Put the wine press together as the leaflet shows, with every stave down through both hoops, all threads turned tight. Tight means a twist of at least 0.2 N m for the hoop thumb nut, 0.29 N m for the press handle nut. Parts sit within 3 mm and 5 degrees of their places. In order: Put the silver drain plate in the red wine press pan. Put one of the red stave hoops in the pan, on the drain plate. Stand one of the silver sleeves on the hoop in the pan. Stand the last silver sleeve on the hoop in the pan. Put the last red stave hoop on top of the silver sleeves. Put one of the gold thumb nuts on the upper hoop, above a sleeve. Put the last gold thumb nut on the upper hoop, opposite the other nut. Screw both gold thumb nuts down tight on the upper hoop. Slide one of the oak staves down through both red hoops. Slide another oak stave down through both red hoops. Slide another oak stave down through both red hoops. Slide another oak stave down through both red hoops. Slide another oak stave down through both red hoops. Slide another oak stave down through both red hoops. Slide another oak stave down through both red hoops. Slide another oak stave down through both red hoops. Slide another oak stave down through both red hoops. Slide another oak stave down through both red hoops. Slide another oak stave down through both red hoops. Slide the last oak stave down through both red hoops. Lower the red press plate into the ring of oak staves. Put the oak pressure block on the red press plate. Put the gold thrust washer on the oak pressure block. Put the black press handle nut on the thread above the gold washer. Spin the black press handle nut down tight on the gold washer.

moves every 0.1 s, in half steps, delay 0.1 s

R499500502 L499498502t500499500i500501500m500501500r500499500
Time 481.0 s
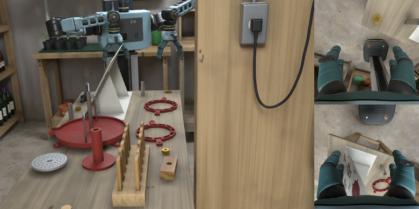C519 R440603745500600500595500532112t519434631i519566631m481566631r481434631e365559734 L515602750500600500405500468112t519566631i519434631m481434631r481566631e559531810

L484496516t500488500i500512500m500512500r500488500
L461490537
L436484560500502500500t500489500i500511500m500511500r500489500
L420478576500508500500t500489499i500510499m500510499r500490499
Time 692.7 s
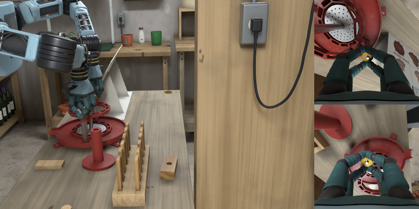C519 R429616560500600500410500543000t519496629i519502629m481506630r481498628e431545485 L430615613500600500448500585000t520502629i519492631m481498627r481505629e400524673

Rt499508496i500488493m500485491r500511493 Lt499493496i500519489m500509495r500485492
Rt499497500i500500499m500497497r500499499 Lt499504500i500506495m500498500r500498497
Rt499484502i500516502m500513500r500483502 Lt499518502i500489499m500483503r500514501
Rt500478503i500524503m500520502r500476503 Lt499523503i500482500m500477504r500521502
Rt500479502i500526503m500522502r500474503 Lt499522502i500482501m500475503r500524502
Rt500489500i500521501r500481501 Lm500484502r500520501
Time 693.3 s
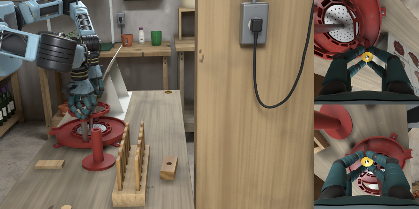C519 R429615559501600500410500543020t519480631i519516631m481518631r481484630e431545485 L430615613500600500448500585021t519520631i519482631m481483630r481517630e400524673

Rt500497500i500508500m500506500r500493500 Lt500504500i500495500m500494500r500508500
Ri500501500m500501500r500499500 Lr500501500
R497500501503492499500i500497500r500502500 L500500500500494500500m500501500r500497500
R496498505507478498500m500499500 L499498504500480500500t500499500
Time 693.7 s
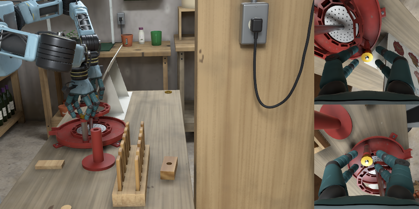C519 R429615560500600500410500543039t519473631i519528631m481527631r481473631e431545485 L430615613500600500448500585037t519527631i519474631m481473631r481529631e400524673

R495498509511466498500m500499500 L498498506500466500500
R497498509514458496500 L497498508500460500500
R497498509514456496500 L497500508500458500500e497494501
R497498508514456496500 L498500506500458500500e501498498
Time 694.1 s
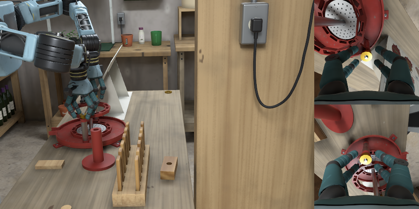C519 R429615561501600507403500523037t519474631i519526631m481526631r481474631e430545482 L430615614500600500432500573036t519526631i519474631m481474631r481527631e399524674

R497498509514456496500 L498500506500458500500
R498498512515456499500 L498498506500458500500
R497498509513464500500 L498500506500458500500
R498498506508478501500 L496500505500458500500
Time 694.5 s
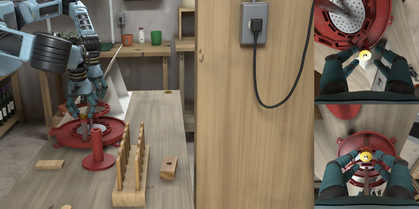C519 R428615563500599516400500496037t519474631i519526631m481526631r481474631e429544480 L430615615500600500415500553036t519526631i519474631m481474631r481527631e399524675

L498500506501458498500
L498498506501458498500
L498498506500458500500e497496501
L498498506500458500500
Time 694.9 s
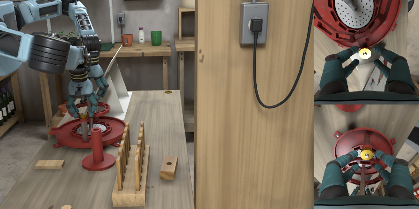C519 R428615564498598518401500489037t519474631i519526631m481526631r481474631e428545479 L430615616500600500404500529036t519526631i519474631m481474631r481527631e398524676

L498500506500458500500
L497500508500458500500
L497500508500466500500
L497498503500480500500
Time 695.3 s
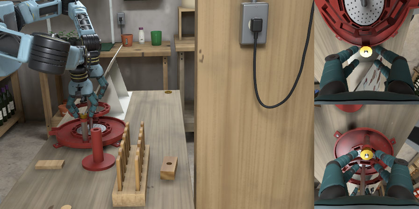C519 R428615564498598518401500489037t519474631i519526631m481526631r481474631e428545479 L430616618500600500400500503036t519526631i519474631m481474631r481527631e397524677

hold
hold
L498500499
hold
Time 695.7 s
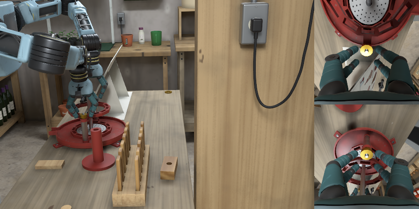C519 R428615564498598518401500490037t519474631i519526631m481526631r481474631e428545479 L430616618500600500400500497036t519526631i519474631m481474631r481527631e397524677

hold
hold
R497500501
hold
hold
R497498501
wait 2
Rt500505500i500495500m500495500r500504500 Lt500495500i500505500m500505500r500496500
Rr500505500 Lr500495500
Rt500505500i500495500m500495500 Lt500495500m500505500
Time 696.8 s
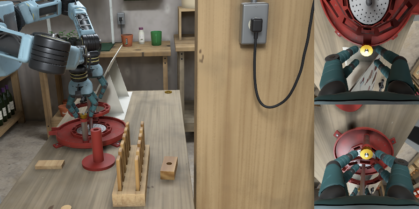C519 R428615564498598518401500490033t519476631i519525631m481525631r481475631e428545479 L430616618500600500400500497032t519524631i519476631m481475631r481525631e397524677

Rt500505500i500495500m500495500r500505500 Lt500495500i500505500m500505500r500495500
Rt500505500i500495500m500495500r500504500 Lt500495500i500505500m500505500r500495500
Rt500501500i500495500m500495500r500504500 Lt500497500i500501500m500505500
Ri500500499m500495500r500504500 Lt500500499i500499500m500505500r500495500
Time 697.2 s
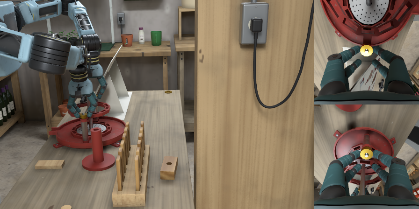C519 R428615564498598518401500490024t519480632i519521632m481519631r481480631e428545479 L430616618500600500400500497024t519520632i519479631m481481631r481519631e397524677

Ri500500499m500495500r500504500 Lm500505500r500495500
R498500499m500495500r500504500 Lm500505500
Rm500495500r500504500 Lm500505500r500495500
Rm500495500r500504500 Lt500501500m500505500r500495500
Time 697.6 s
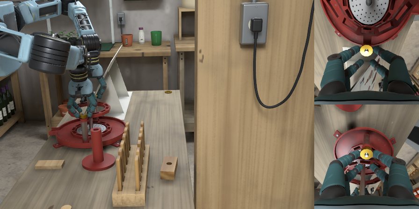C519 R428615564498598518401500490026t519479632i519521631m481513631r481485631e428545479 L430616618500600500400500497026t519521631i519478631m481487631r481515631e397524677

Rm500495500r500504500 Lm500505500
Rm500495500r500504500 Lm500505500r500495500
Rm500495500r500504500 Lm500505500r500495500
Rm500495500r500504500 Lm500505500
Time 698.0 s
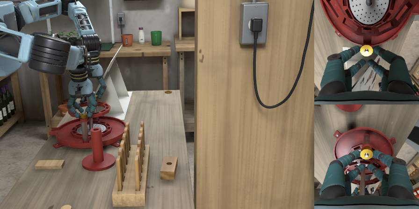C519 R428615564498598518401500490026t519479632i519521631m481508631r481489631e428545479 L430616618500600500400500497027t519521631i519478631m481492631r481509631e397524677

Rt500512496i500483495m500485492r500515493 Lr500495500
Rt500525489i500466483m500470478r500530480 Lt500489497i500519494m500517491r500484492
Rt500534480i500455468m500461462r500540464 Lt500497500i500504499m500502499r500496499
Rt500532481m500462464r500539465 Lt500499500i500504499m500506498r500495498
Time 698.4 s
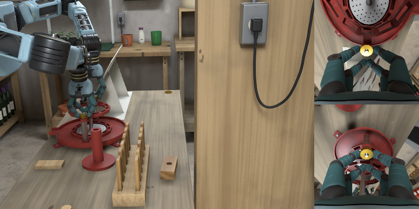C519 R428615564498598518401500490021t519482631i519519631m481503630r481493630e428545479 L430616618500600500400500497023t519520630i519480631m481495631r481506631e397524677

Rt500532482i500455468 Lt500486495i500523490m500524486r500477487
Ri500455467 Lt500474487i500539477m500539470r500462471
Lt500469482i500545467m500543459r500457460
L497498501i500544468
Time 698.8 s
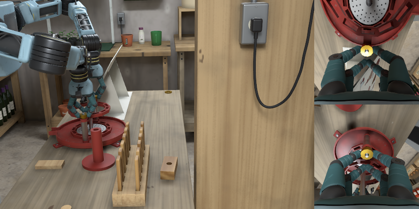C519 R428615564498598518401500490020t519483630i519519631m481503629r481494629e428545479 L430616618500600500400500498020t519518630i519482631m481496631r481505631e397524677

R498498499500514500500 L499498502500514500500i500545467m500543459r500457460
R500498500500528500500 L504498501500528500500
R503498499498540499500 L506498502500540500500t499471484
R503498499499544497500 L506496502500544500500e505496493
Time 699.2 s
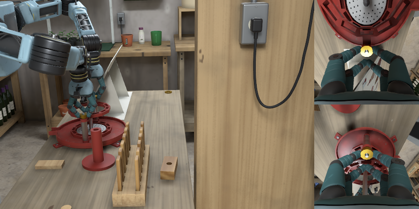C519 R429615564500598518400500503020t519483630i519519630m481503629r481494629e428545479 L430616617500600500401500511019t520518629i519482630m481496631r481505631e397524676

R503498499498546499500 L506498502500546500500
R503498499500546500500 L506498502500544500500
R501498498500534500500 L506496502501532498500
hold
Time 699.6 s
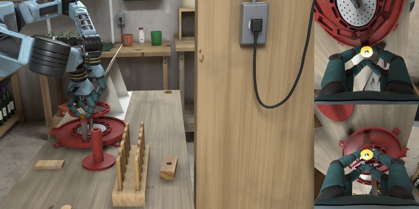C519 R430615564505598517404500528020t518483630i519519630m481503629r481494629e428547479 L431616617500600500406500535019t519518629i519482630m481496631r481505631e398524676

hold
hold
R498498499500518500500 L503498503500518500500
R501498498500530500500 L506498502500530500500
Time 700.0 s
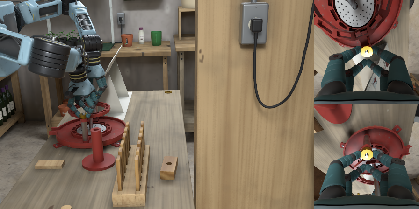C519 R430615564506598517405500532020t518483630i519518630m481503629r481494629e428547479 L431616617500600500408500539019t519518629i519483630m481496631r481505631e398524675

R501498498500528500500 L506498502500528500500
hold
R497498501
hold
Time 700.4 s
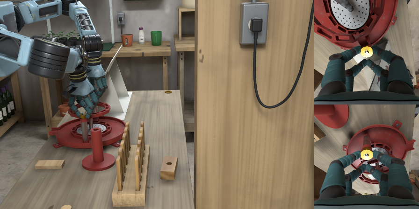C519 R431615563508598517410500543020t518483630i519518630m481503629r481494629e428547479 L432616617500600500413500550019t519518629i519483630m481496631r481505631e398524675

hold
Rt500517493i500474487m500478485r500523486
Rt500501500i500501500m500501500r500501500
Rt500498500i500502500m500502500r500498500
Rt500496500i500504500m500504500r500496500
Rt501491500i500509500m500514500r500485500
Rt501490500i500510500m500519501r500484501
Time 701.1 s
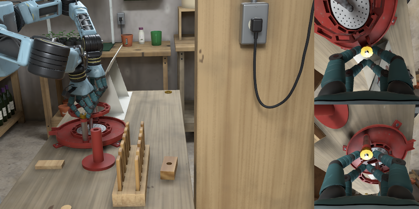C519 R430615563508598517410500543027t518478630i519522631m481506630r481490630e428547479 L432616617500600500413500550019t519518629i519483630m481496631r481505631e398524675

Rt501493500i500505500m500517501
Rt500501500i500499500
R497500501498492499500i500497500m500505500r500496500e503492503
R497500503498478499500
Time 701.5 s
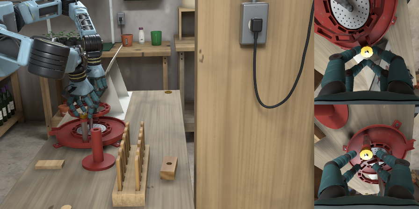C519 R430615563508598517410500543040t519472631i519527631m481524631r481476631e428547480 L432616617500600500413500550019t519518629i519483630m481496631r481505631e398524675

R495498502500464500500
R492500504500458500500m500501500
R493500502500456500500
R493500502500454500500
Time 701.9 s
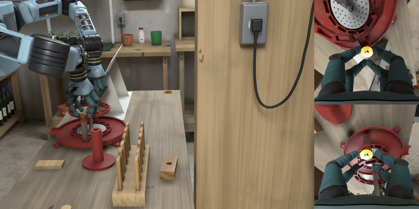C519 R430615564504598517403500523036t518474631i519526631m481526631r481474631e428546480 L432616617500600500413500550019t519518629i519483630m481496631r481505631e399524675

R493498502500454500500
R493498502500456500500
R493500502500464500500 Li501544467
R496500501 Li501544467
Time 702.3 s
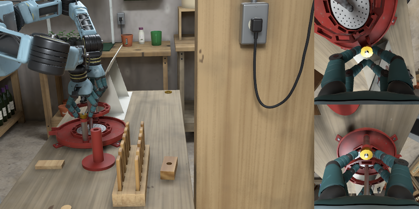C519 R428615564499598518400500496036t518474631i519526631m481526631r481474631e428545479 L432616617500600500413500550019t519518629i519483630m481496631r481505631e399524675

Li501544467
Li501544467
Li501544467
Li501544467
Rt500504500i500496500m500495500r500504500 Li501544467
Li502544467
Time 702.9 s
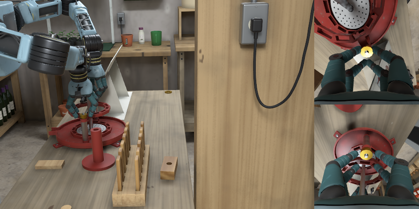C519 R428615564498598518401500490034t518475631i519525631m481525631r481475631e428545479 L432616617500600500413500550019t519518629i519483630m481496631r481505631e399524675

Rt500504500i500496500r500504500 Li502544467
Rt500504500i500496500m500495500r500504500 Li502544467
Rt500504500i500496500m500495500r500504500 Li502544467
Rt500501500i500496500r500504500 Li502544467
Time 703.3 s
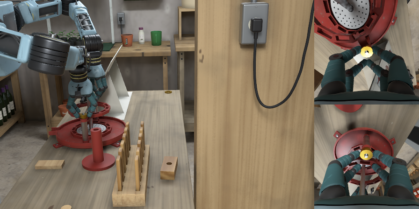C519 R428615564498598518401500490025t518479631i519521631m481519631r481480631e428545479 L432616617500600500413500550019t519518629i519483630m481496631r481505631e399524675

Rt500499500i500499500m500496500r500504500 Li502544467
Ri500501500m500496500r500504500 Li502544467
Rt500499500m500496500r500504500 Li502544467
Rm500496500r500504500 Li502544467
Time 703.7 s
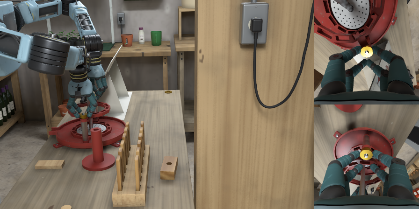C519 R428615564498598518401500490027t518478631i519521631m481515631r481484631e428545479 L432616617500600500413500550019t519518629i519483630m481496631r481505631e399524675

Rm500496500r500504500 Li502544467
Rm500496500r500504500 Li502544467
Rm500496500r500504500 Li502544467
Rm500496500r500498500 Li502544467
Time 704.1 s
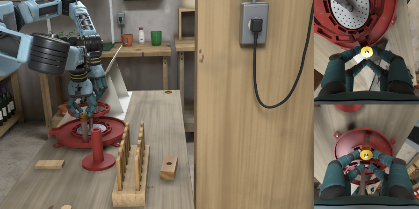C519 R428615564498598518401500490027t518478631i519521631m481510631r481488631e428545479 L432616617500600500413500550019t519518629i519483630m481496631r481505631e399524675

Rm500496500 Li502544467
Rm500496500 Li502544467
Rt500506498i500490497m500491496r500511496 Li502544467
Rt500519493i500471487m500475484r500529485 Li502544467
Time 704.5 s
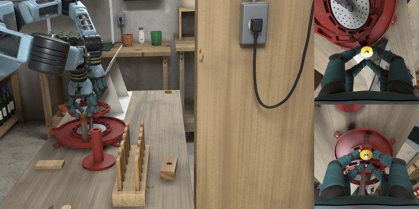C519 R428615564498598518401500490026t518479631i519520631m481506630r481487630e428545479 L432616617500600500413500550019t519518629i519483630m481496631r481505631e399524675

Rt500502501i500499501m500499501r500503501 Li502544467
Rt500498501i500502501m500501502r500501502 Li502544467
Lt499471485i502544467
Ri500501500r500504501 Li502544467
Rt500502499i500497499m500498499r500505499 Li502544466
Rt500516494i500477490m500479487r500521488 Li502544466
Rt500527487i500461477m500464472r500535473 Li502544467
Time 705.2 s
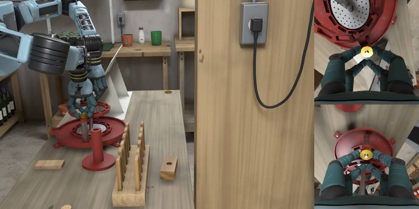C519 R428615564498598518401500490025t518479631i519520631m481506631r481492632e428545479 L432616617500600500413500550019t520518630i519483630m481496631r481505631e399524675

Rt500532482i500454467m500458460r500541462 Li503544467
R499498502500508500500m500459461 Li503544467
R501498503500522500500 Li503544467
R504498501500536500500 Li503544467
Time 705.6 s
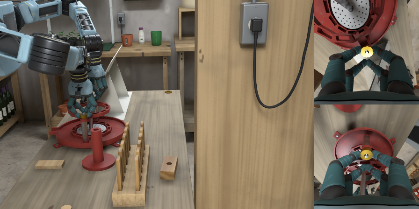C519 R428615564499598518400500495020t518482630i519518630m481503630r481494630e428545479 L432616617500600500413500550019t520518630i519483630m481496631r481505631e399524675

R504498501501544498500 Li503544467
R504498501499546497500e502500501 Li503544467
R504498501498546499500 Li503544467
R504498501500538500500 Li503544467
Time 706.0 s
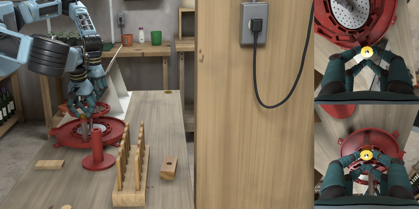C519 R430615564504598518402500521020t517482630i519518630m481503630r481494630e428546479 L432616617500600500413500550019t520518630i519483630m481496631r481505631e399524675

Lt498471484i503544467
Li503544467
Li503544467
Li503544467
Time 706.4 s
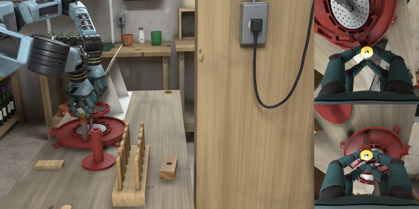C519 R430615564505598518405500530020t517482630i519518630m481503630r481494630e428546479 L432616616500600500413500550019t519518630i519483630m481496631r481505631e399524675

Li503544467
R499498502498512499500 Li503544467
R502498501498526499500 Li503544467
R502498501498530499500 Li503544467
R502498501500522500500 Li503544467
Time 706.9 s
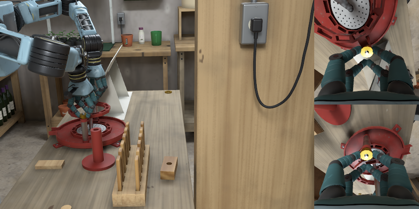C519 R430615563507598517407500537020t517482630i519518630m481503630r481494630e428547480 L432616616500600500413500550019t519518630i519483630m481496631r481505631e399524675

Li503544467
Li503544467
Li503544467
Li503544467
Rt502530484i499455468 Li503544467
Rt501524489i499464478m500466474r500533475 Lt499477489i502536478m500536472r500465473
Rt501508497i499486495m500487493r500513493 Lt500492497i501514495m500514493r500486493
Rt500499500i500501500m500501500r500499500 Lt500501500i500499500m500499500r500501500
Rt500497500i500503500m500503500r500497500 Lt500503500i500497500m500497500r500503500
